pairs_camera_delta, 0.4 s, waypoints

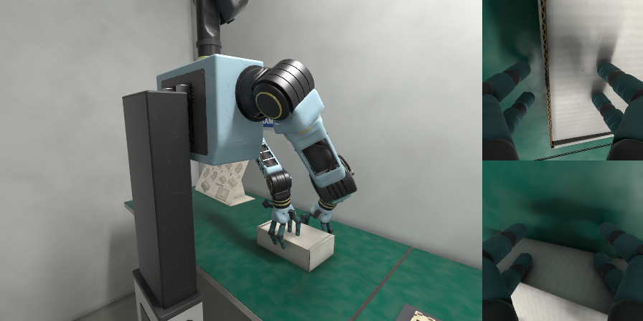R 291 289 994, -23 86 45, 62 49 -61, 70, tips 18 -43 131, 19 43 131, -19 43 131, -19 -43 131. L 164 276 881, 18 93 32, 73 -34 59, 66, tips 19 42 131, 19 -40 131, -19 -40 132, -19 42 131. Base. Camera 1337, -2 -98 -19

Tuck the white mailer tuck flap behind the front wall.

R: position x=+5 y=-18 z=-3 rotation rx=+0.0 ry=+0.1 rz=+0.0 grip=-1 thumb thumb_x=+0 thumb_y=+0 thumb_z=+0 index index_x=+0 index_y=+0 index_z=+0 middle middle_x=+0 middle_y=+0 middle_z=+0 ring ring_x=+0 ring_y=+0 ring_z=+0 | L: position x=-1 y=-38 z=+3 rotation rx=-0.9 ry=-0.2 rz=+1.3 grip=+7 thumb thumb_x=+0 thumb_y=+2 thumb_z=+0 index index_x=+0 index_y=-5 index_z=+0 middle middle_x=+0 middle_y=-5 middle_z=+0 ring ring_x=+0 ring_y=+3 ring_z=+0 | base forward=+0 left=+0 turn_left=+0.0
